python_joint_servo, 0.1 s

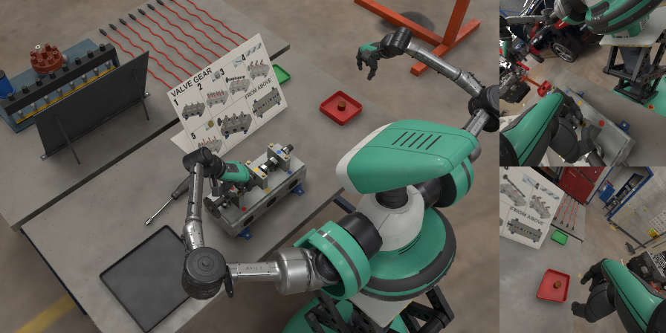R joints 114 87 -80 114 -103 85 -140, 472 -399 250, 0 0 -100, 97 -25 0, 23, tips 15 21 125, 15 73 125, 6 44 74, -10 40 66, -21 39 59. L joints 124 63 -111 105 136 -78 -74, 420 192 155, -1 1 -100, 33 94 1, 9, tips 19 -29 107, 18 -62 107, 7 -44 63, -10 -43 56, -22 -42 51. Torso joints 227. Base. Camera -263 698 1404, 47 -38 -80, -65 -76 -2
right.servo_j([1.989, 1.516, -1.392, 1.991, -1.796, 1.491, -2.440])
right.gripper.move(0.023)
right.move_thumb(0.015, 0.021, 0.125)
right.move_index(0.015, 0.073, 0.125)
right.move_middle(0.006, 0.044, 0.074)
right.move_ring(-0.010, 0.040, 0.066)
right.move_little(-0.021, 0.039, 0.059)
left.servo_j([2.159, 1.098, -1.940, 1.825, 2.381, -1.358, -1.286])
left.gripper.move(0.009)
left.move_thumb(0.019, -0.029, 0.107)
left.move_index(0.018, -0.062, 0.107)
left.move_middle(0.007, -0.044, 0.063)
left.move_ring(-0.010, -0.043, 0.056)
left.move_little(-0.022, -0.042, 0.051)
torso.move(0.227)
base.move(0.000, 0.000, 0.000)

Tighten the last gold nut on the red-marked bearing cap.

right.servo_j([1.994, 1.514, -1.388, 1.990, -1.794, 1.497, -2.442])
right.move_ring(-0.010, 0.040, 0.065)
right.move_little(-0.021, 0.039, 0.060)
left.servo_j([2.281, 1.252, -2.020, 2.005, 2.226, -1.127, -0.838])
left.gripper.move(0.008)
left.move_thumb(0.018, -0.031, 0.106)
left.move_index(0.017, -0.062, 0.107)
left.move_middle(0.007, -0.044, 0.070)
left.move_ring(-0.010, -0.041, 0.060)
left.move_little(-0.021, -0.040, 0.057)
torso.move(0.225)
